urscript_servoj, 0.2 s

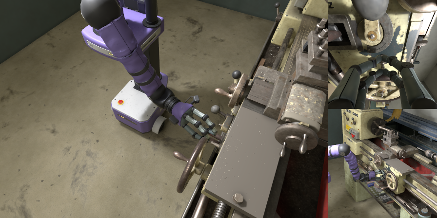R joints -43 68 22 108 -23 -77 -17, 334 619 877, 26 96 0, 0 0 100, 0, tips 18 -8 146, 18 5 146, -18 7 146, -18 -6 146. Torso joints 530. Camera 669 653 1469, -48 -30 -82, -51 86 -1
servoj([-0.7454, 1.1948, 0.3822, 1.8765, -0.3965, -1.3404, -0.2917])
rq_move(255)
set_thumb([0.018, -0.008, 0.146])
set_index([0.018, 0.005, 0.146])
set_middle([-0.018, 0.007, 0.146])
set_ring([-0.018, -0.006, 0.146])
set_torso([0.530])

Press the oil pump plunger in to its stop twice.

servoj([-0.7523, 1.2001, 0.3846, 1.8438, -0.3926, -1.3151, -0.2851])
set_thumb([0.018, -0.005, 0.145])
set_index([0.018, 0.001, 0.144])
set_middle([-0.018, 0.003, 0.144])
set_ring([-0.018, 0.000, 0.144])
